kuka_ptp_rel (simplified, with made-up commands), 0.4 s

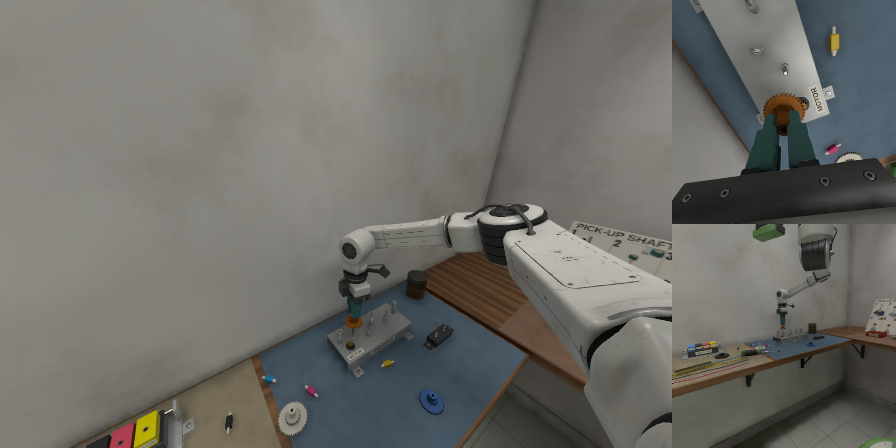R joints 80 91 -111 76 -84 70 120, 740 -358 1025, 0 0 -100, -82 58 0, 14. Torso joints 567. Base. Camera 493 117 1526, 51 -78 -37, -84 -55 0

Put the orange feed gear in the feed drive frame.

PTP_REL {A1 -0.38, A2 -1.23, A3 -0.84, A4 -0.81, A5 -0.69, A6 -1.06, A7 2.84}
GRIP(0.0)
